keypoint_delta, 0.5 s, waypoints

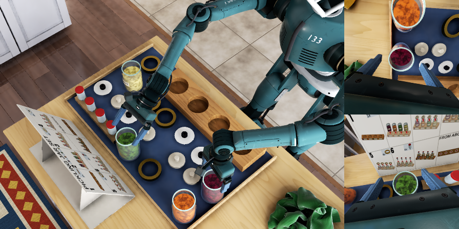R -195 1338 804, -56 64 -52, -67 1 74, 102. L 106 1344 637, -8 100 -4, -49 0 87, 102. Base. Camera 1497, -2 84 55, 100 2 0

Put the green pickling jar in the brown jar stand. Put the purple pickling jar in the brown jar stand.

R499565503499500499499500499 L501563500 B500500500
